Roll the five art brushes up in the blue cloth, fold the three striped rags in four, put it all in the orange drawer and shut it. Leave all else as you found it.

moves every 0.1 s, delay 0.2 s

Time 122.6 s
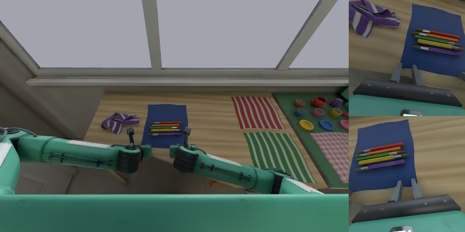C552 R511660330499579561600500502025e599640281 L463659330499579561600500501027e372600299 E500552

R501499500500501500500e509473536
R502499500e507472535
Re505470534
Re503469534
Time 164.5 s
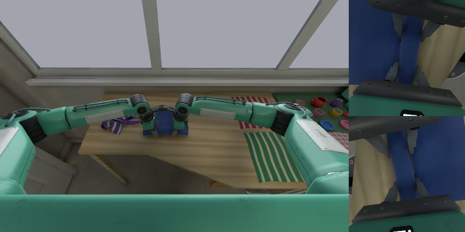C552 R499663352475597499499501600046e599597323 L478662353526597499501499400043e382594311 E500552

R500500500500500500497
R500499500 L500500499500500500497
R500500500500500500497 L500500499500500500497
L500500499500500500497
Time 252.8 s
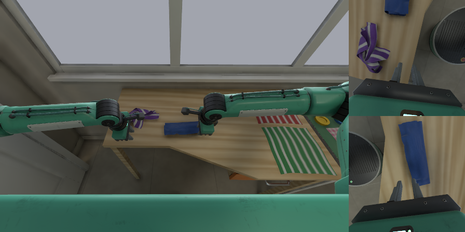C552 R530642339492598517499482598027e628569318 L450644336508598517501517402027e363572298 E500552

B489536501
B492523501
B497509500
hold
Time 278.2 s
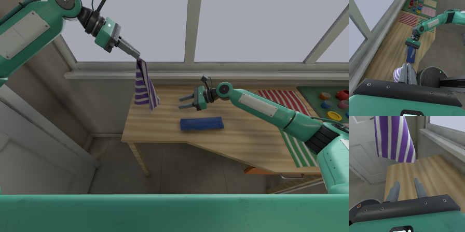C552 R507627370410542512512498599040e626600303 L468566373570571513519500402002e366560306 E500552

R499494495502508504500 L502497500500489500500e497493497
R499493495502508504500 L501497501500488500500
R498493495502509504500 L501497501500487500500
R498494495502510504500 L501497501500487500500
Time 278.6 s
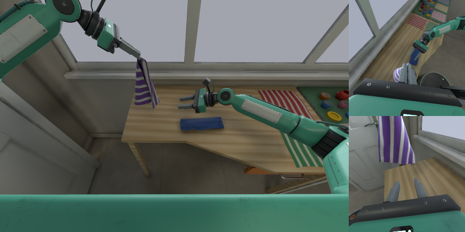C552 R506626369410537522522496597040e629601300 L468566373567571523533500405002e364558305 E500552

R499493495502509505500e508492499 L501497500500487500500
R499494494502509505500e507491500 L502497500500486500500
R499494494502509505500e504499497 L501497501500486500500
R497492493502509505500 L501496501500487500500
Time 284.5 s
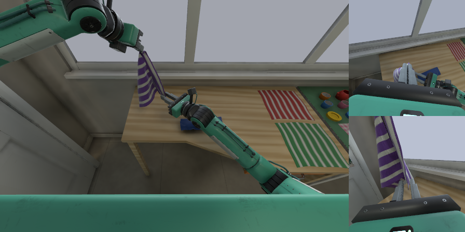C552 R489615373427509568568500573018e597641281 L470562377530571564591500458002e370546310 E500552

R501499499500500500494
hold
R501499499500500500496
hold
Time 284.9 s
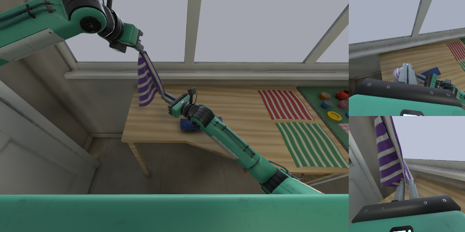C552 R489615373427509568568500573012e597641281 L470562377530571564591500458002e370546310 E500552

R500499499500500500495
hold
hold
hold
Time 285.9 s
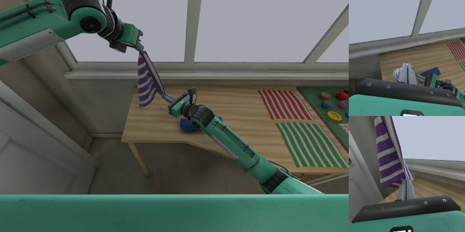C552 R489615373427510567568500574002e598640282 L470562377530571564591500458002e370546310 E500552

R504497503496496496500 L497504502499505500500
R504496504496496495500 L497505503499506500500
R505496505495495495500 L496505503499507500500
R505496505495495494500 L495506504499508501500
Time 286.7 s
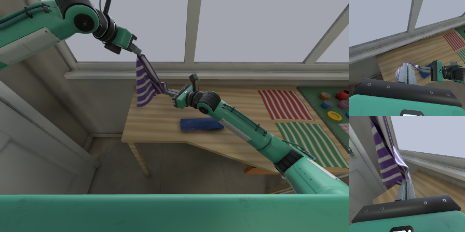C552 R492612377422528555558502581002e610622299 L466567381540574554581499442002e367550307 E500552

R505494507494494492500e508467524 L493509506499509501500
R505493508495493492500 L493509505499510502500
R505494508495493492500 L493509506499510502500
R504494507495494492500 L493509506499509502500
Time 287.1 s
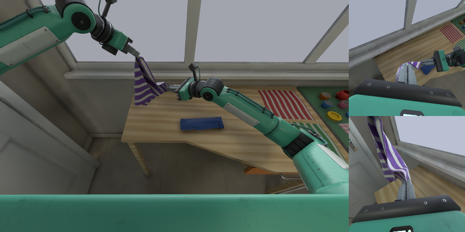C552 R494610381421543544549502587002e614609308 L463572384546576546571499430002e366553306 E500552

R504493507496494491500 L493509506499509501500
R503494508497494491500 L493509506499510501500
R503494508497494492500 L493509507499509501500
R502495508498495492500 L493508506500509502500
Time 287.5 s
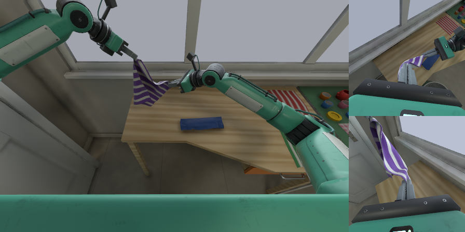C552 R496608385424555534542502591002e612600314 L460576387550578538561499421002e366556306 E500552

R502495507499495492500 L494508506500508502500
R501494507500495492500 L494509506500508502500
R501494507500495491500 L493509506500508502500
R501494508500495490500 L493510507501509502500
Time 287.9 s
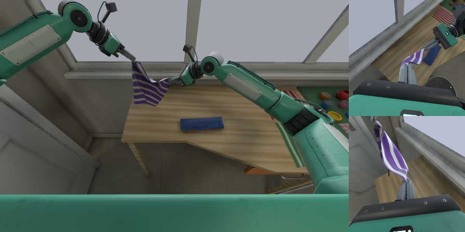C552 R496606388427562529536499593002e609594320 L457580390552579532552500415002e366558306 E500552

R501493509501495490500 L492510507502509503500e505503505
R501493510501495489500 L491511508502509504500e505501505
R501493510501495488500 L491511509502509504500
R501493510501495487500 L491511509502510504500
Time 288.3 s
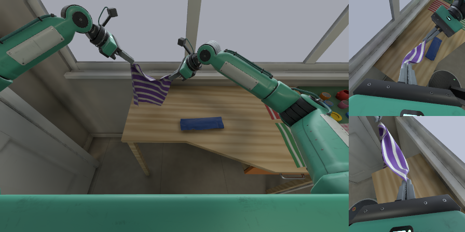C553 R496604392435572524528494596002e604586325 L454585393553581527540504409002e368560307 E500552

R501493511501494487500 L491511509503510504500
R501493511501494487500 L491511509503510504500
R501493510501495488500 L491511509503509504500
R501493510501495488500 L491511509503509504500
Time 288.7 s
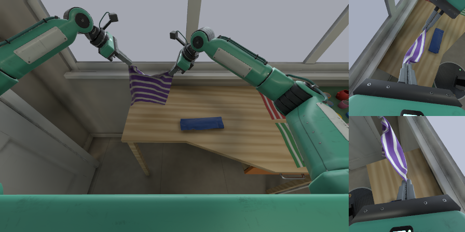C553 R496602397448583520518488598002e596578330 L450590398552583522526509404002e370562310 E500552

R501493510501495488500 L491511508503509504500
R501493509501496488500 L492510508502508504500
R501494509501496489500 L493509507502507504500
R501494508501496491500 L494507506503507504500
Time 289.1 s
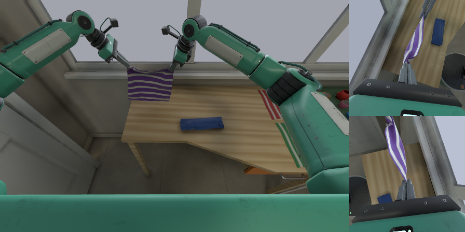C553 R496599402463591517508485598002e588570334 L445595402550585518512513402002e372563312 E500552

R501495506501496492500 L494507505503506503500
R502496505501497493500 L496506505502505503500
R502496504501498494500 L497504504501504502500
R501497503501499496500 L498502502501503502500
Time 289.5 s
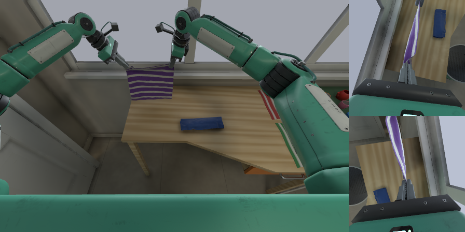C553 R496598405472594517502483599002e581564336 L443598404548586516504517401002e374564313 E500552

R501497501501499497500 L498501501501502501500
hold
hold
hold
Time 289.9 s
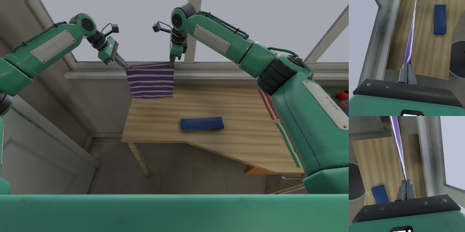C553 R496598406476596517500482598002e579562337 L442599405547587516501518402002e375564314 E500552

hold
hold
hold
R501499499
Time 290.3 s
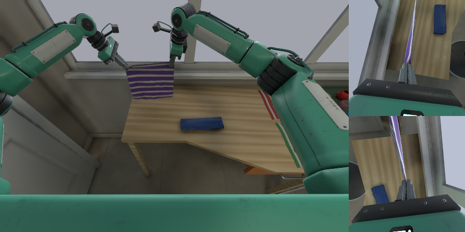C553 R496598406476596517500482598002e579562337 L442599405547587516501517402002e375564314 E500552

hold
hold
hold
hold
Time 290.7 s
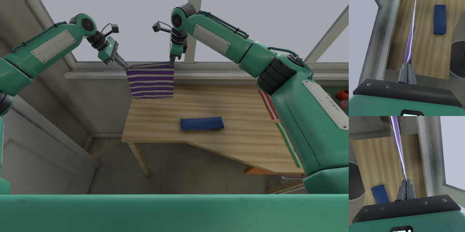C553 R496598406476596517500482598002e579562337 L442599405547587516501517402002e375564314 E500552

hold
hold
hold
hold
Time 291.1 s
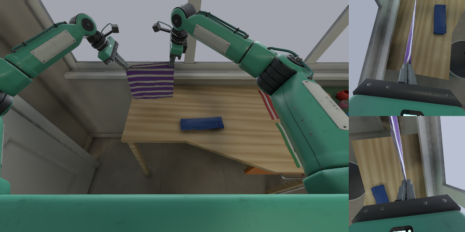C553 R496598406476596517500482598002e579562337 L442599405547587516501517402002e375564314 E500552

R501499495499500500500 L501499495
R501499491e503498499 L501499491499500500500
R501499488499500500500 L501499489
R502499487499500500500 L501498488499500500500
R501500486 L501499486498500501500
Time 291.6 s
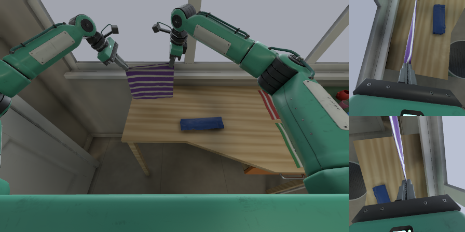C553 R496598403476596516500483599002e580562336 L442600403547587515501517401002e374565312 E500552

R501500486498500500500 L501499485
R501500485 L501499484498501500500
R501500483498500500500 L501499484e495498496
R501500482498499500500 L501499483498500500500
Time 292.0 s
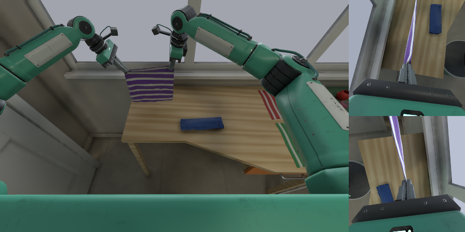C553 R496598398476596514500486599002e583563336 L442600397547587513501514401002e371565310 E500552

R501500481 L501499482498500500500
R501500481498500500500 L501500481498500500500
R501500481497500500500 L500500481498500500500
R501500481 L500499481498500500500
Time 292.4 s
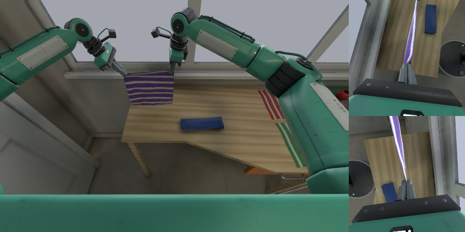C553 R496598390476596511500488599002e586564335 L442600390547588511501512401002e367564306 E500552

R501500480498500500500 L501500480498500500500
R501500480498500500500 L501500480498500500500
R501500480497500500500 L501500480497501500500
R501500480e506502498 L501499481
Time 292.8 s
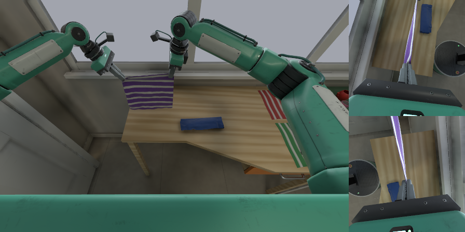C553 R496599383476597509500491600002e588566335 L442600383547588509501509400002e363565302 E500552

R501501481498500501500e507501498 L501500481498500500500
R501501481498500501500 L501500481498500500500
R501501481498500500500 L501500481498500500500e495498494
R501500482498500500500 L501499482498500500500
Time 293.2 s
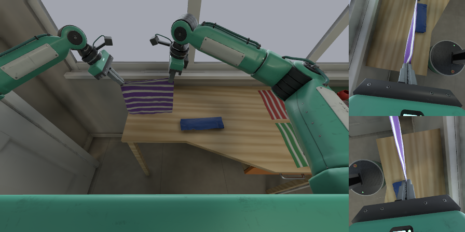C553 R496599375475597506500494600002e591566334 L442600375547588506501506400002e360565299 E500552

R501501483498500500500 L501500483498500501500
R501501483498500500500 L501501484498500501500
R501501484498500500500 L501501484498500500500
R501500485498500500500 L500500485
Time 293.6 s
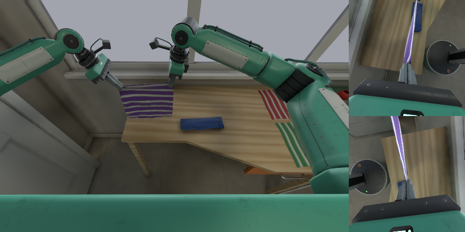C552 R496600368476597503500497600002e593567333 L442601368547588503501503400002e358564296 E500552

R501501486 L500500486498500500500
R501501488499500500500 L501500488
R501501489 L502500490
R501501491499500500500 L501500491499501500500
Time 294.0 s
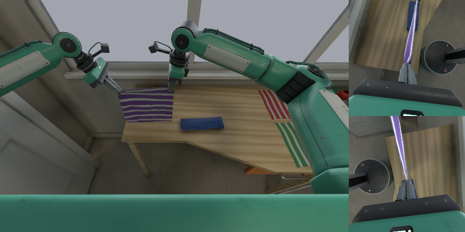C552 R496601363476597502500498600002e595569333 L442601363547588501501501400002e356564293 E500552

R501501492 L501501492
R501501494499499500500 L501501494
R501501495 L501501496
R501501497 L501501497
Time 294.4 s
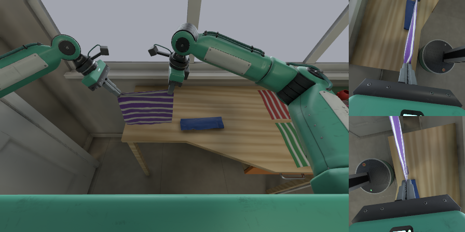C552 R496601360476597501500499600002e595569333 L442602361547588500500500400002e355565291 E500552

R501502498 L501501497
R501503498 L501502498
R501503498 L501503498
R501503498 L501504498
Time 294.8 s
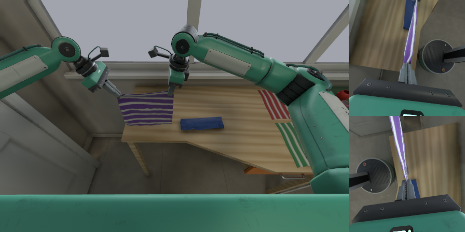C552 R496603359476597500499500600002e595570332 L442603360547588500500500400002e355565291 E500552

R501503498 L501503498
R501502498
L501500499
hold
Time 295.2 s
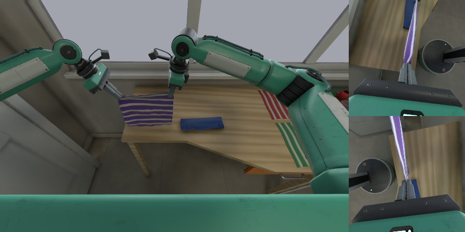C552 R496604359476597500499500600002e595571332 L442605360547588500500500400002e355565291 E500552

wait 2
R501501499 L501501499
R501503500 L501503499
R501505501 L501504500
R501504502 L501503502
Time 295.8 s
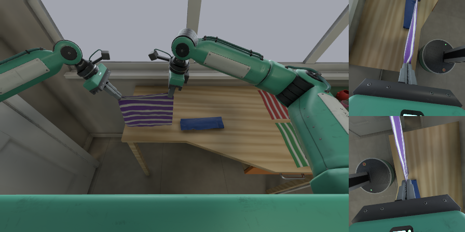C552 R496605359476597500499500600002e595571332 L442606360547588500500500400002e355566291 E500552

R501504505 L501504505
R502505508 L501504508
R502505510 L501505511e506500509
R501505511 L501505511
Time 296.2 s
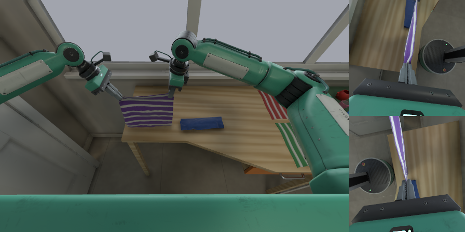C552 R496607362476597500499500600002e595573332 L442608362547588500500500400002e356567292 E500552

R501505511 L501505511
R501506510 L501505510
R501506511 L501506511
R501507511 L500507511
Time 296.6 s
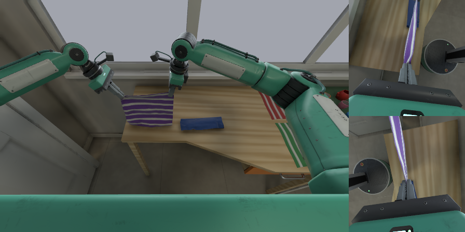C552 R496610367476597500499500600002e594574332 L442611367547588500500500400002e358567295 E500552

R501507511 L500508511
R501508511 L501509511
R501509512 L501510512
R501511513 L501510513
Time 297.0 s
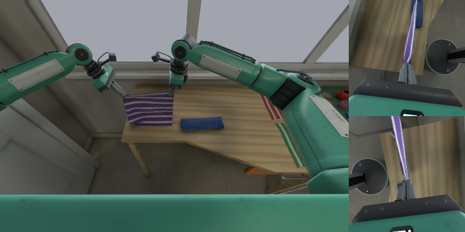C552 R496613372476597500499500600002e592575332 L442614372547588500500500400002e360569298 E500552

R502511514 L501511514
R502512514 L501511514
R501512514e492502502 L501512514
R501512514e492501502 L501512514
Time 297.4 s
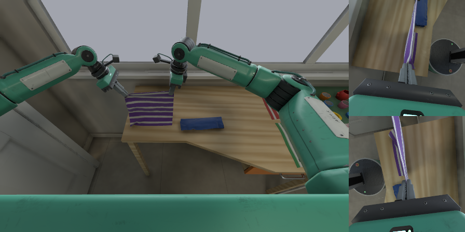C553 R496618378476597500499500600002e590577333 L442619378547588500500500400002e364572301 E500552

R501512515 L501513514
R501513514 L501512514
R501513514 L501512514e511504510
R502512514 L501512514e512503511
